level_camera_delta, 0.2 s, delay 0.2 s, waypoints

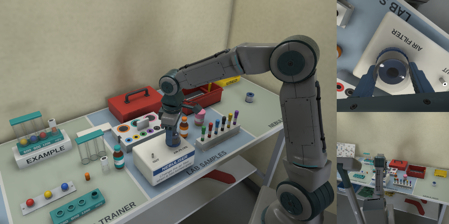R 19 614 719, 0 100 -1, -28 -1 -96, 52. Camera 736, 1 57 82, 100 -1 0

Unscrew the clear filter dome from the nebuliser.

R501500495501392500489
